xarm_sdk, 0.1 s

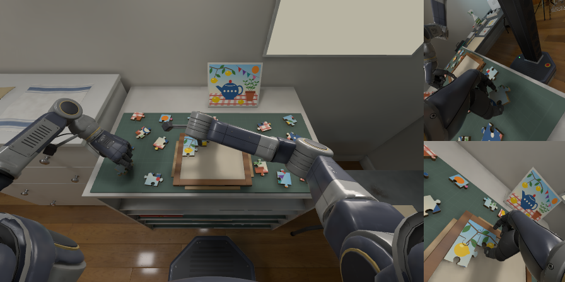R 527 45 55, 2 0 -100, 100 -3 2, 32, tips 15 14 124, 15 79 126, 6 43 71, -10 41 62, -22 40 56. L 399 324 52, -1 -3 -100, 41 91 -3, 27, tips 15 -17 124, 15 -74 125, 6 -44 69, -10 -41 61, -22 -40 55. Base. Head 0 54. Camera 107 2 606, 59 0 -81, 0 -100 0
right.set_servo_cartesian([526.8, 45.4, 54.7, 178.7, 0.2, 88.6])
right.set_gripper_position(284)
right.move_thumb(15.5, 14.1, 124.5)
right.move_index(14.8, 78.8, 125.8)
right.move_middle(6.3, 43.5, 70.5)
right.move_ring(-9.6, 40.7, 62.1)
right.move_little(-21.7, 40.3, 56.3)
left.set_servo_cartesian([399.3, 323.6, 52.5, -178.3, 0.1, 155.6])
left.set_gripper_position(236)
left.move_thumb(14.9, -17.5, 124.5)
left.move_index(14.7, -74.3, 125.3)
left.move_middle(6.1, -43.9, 68.7)
left.move_ring(-9.6, -40.9, 60.8)
left.move_little(-21.6, -40.2, 55.2)
base.move(0.0, 0.0, 0.0)
head.move(-0.1, 54.0)

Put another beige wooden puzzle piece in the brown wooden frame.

right.set_servo_cartesian([534.7, 22.4, 65.0, 178.7, 0.2, 85.1])
right.set_gripper_position(286)
right.move_thumb(15.6, 13.9, 124.5)
right.move_index(14.9, 78.7, 126.0)
right.move_middle(6.3, 43.6, 72.6)
right.move_ring(-9.6, 40.7, 63.9)
right.move_little(-21.7, 40.3, 58.3)
left.set_servo_cartesian([402.3, 311.6, 76.6, -178.3, 0.1, 164.1])
left.set_gripper_position(103)
left.move_thumb(15.1, -21.9, 123.4)
left.move_index(15.2, -70.0, 124.7)
left.move_middle(6.1, -43.9, 68.6)
left.move_ring(-9.7, -40.6, 60.9)
left.move_little(-21.3, -40.0, 55.5)
base.move(-0.2, 0.1, 0.0)
